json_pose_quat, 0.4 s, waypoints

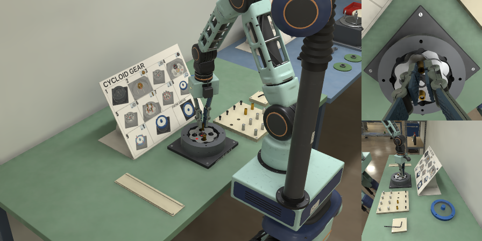R 421 -113 77, 0 0 -100, -50 -87 0, 11. Base. Camera -492 1080 1064, 54 -64 -55, -76 -65 0
{"arm": {"position": [0.421, -0.113, 0.077], "rotation": [0.000, -0.966, 0.258, 0.002], "gripper": 0.011}, "base": [0.000, 0.000, 0.000]}

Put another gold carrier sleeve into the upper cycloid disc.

{"arm": {"position": [0.420, -0.113, 0.066], "rotation": [-0.003, -0.966, 0.258, -0.002], "gripper": 0.000}}
